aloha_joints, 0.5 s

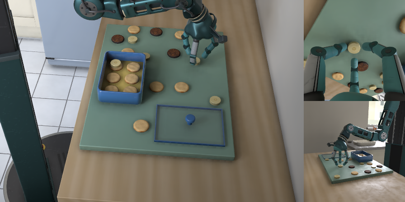R joints 25 10 98 12 -69 162, 471 -157 956, 0 1 -100, -99 13 0, 40, tips 0 -28 152, 25 14 153, -25 14 153. Torso joints 836. Base. Camera -48 -1098 1829, 26 65 -72, 94 -33 4
[0.435, 0.174, 1.705, 0.214, -1.213, 2.833, 0.27, 0.000, -0.028, 0.152, 0.025, 0.014, 0.153, -0.025, 0.014, 0.153, 0.836, 0.000, 0.000, 0.000]

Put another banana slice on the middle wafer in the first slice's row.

[0.434, 0.170, 1.665, 0.217, -1.168, 2.824, 0.27, 0.000, -0.028, 0.152, 0.025, 0.015, 0.153, -0.025, 0.015, 0.153, 0.836, 0.000, 0.000, 0.000]
